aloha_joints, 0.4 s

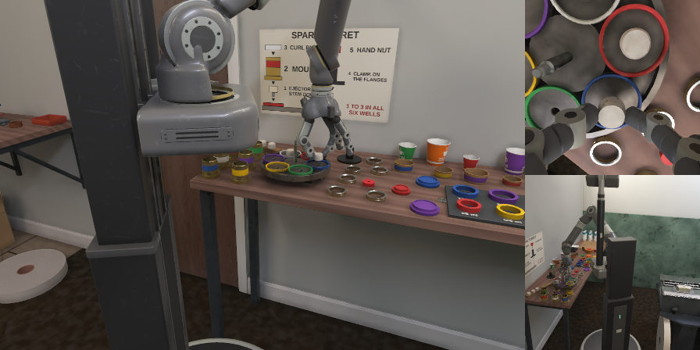R joints -15 47 38 117 -63 40 61, 381 346 91, 0 0 -100, 95 31 0, 24, tips 0 -26 175, 30 99 175, 0 22 178, -30 95 176. Torso joints 890. Base. Camera 115 -693 458, 8 92 -39, 100 -9 -1
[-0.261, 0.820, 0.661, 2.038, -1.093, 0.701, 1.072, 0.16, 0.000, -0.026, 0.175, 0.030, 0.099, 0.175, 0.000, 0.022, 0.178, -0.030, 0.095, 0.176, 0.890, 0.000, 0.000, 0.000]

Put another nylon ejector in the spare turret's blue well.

[-0.276, 0.845, 0.635, 2.034, -1.110, 0.663, 1.103, 0.06, 0.000, -0.012, 0.171, 0.030, 0.098, 0.175, 0.000, 0.001, 0.169, -0.030, 0.095, 0.176, 0.891, 0.000, 0.000, 0.000]
